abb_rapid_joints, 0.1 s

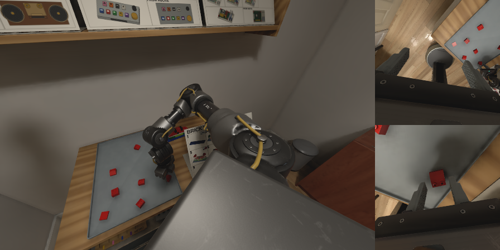R joints 81 41 -111 125 -71 -21 157, 376 -269 49, 0 0 -100, 24 -97 0, 46. L joints 137 6 -134 67 -79 56 138, 586 186 483, 0 0 -100, 0 -100 0, 110. Torso joints 807. Base. Head -54 41. Camera 99 -68 691, 44 -61 -66, -81 -58 0
T_ROB_R: MoveAbsJ [80.6,41.5,-111.1,124.7,-71.1,-21.4,156.8], vmax, fine, tool0;
T_ROB_R: g_MoveTo 46.3;
T_ROB_L: MoveAbsJ [136.7,5.8,-133.6,67.1,-79.2,56.2,137.9], vmax, fine, tool0;
T_ROB_L: g_MoveTo 110.0;
Set_torso [807.2];
Set_base [0.0,0.0,0.0];
Set_head [-54.4,41.3];

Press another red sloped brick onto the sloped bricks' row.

T_ROB_R: MoveAbsJ [78.8,41.9,-111.1,122.7,-69.5,-22.0,153.6], vmax, fine, tool0;
T_ROB_L: MoveAbsJ [136.7,5.7,-133.7,67.0,-79.2,56.2,137.8], vmax, fine, tool0;
Set_head [-54.3,41.3];
